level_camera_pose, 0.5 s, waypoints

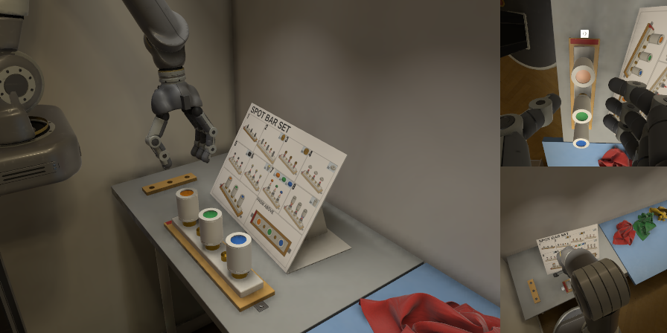R -167 438 948, 7 99 -11, 84 0 54, 64, tips 0 -45 176, 30 43 178, 0 42 178, -30 42 178. Camera 664, -1 45 90, 100 2 0
R458610487507599489584500554064t500500500i500500500m500500500r500500500

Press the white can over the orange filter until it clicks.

done
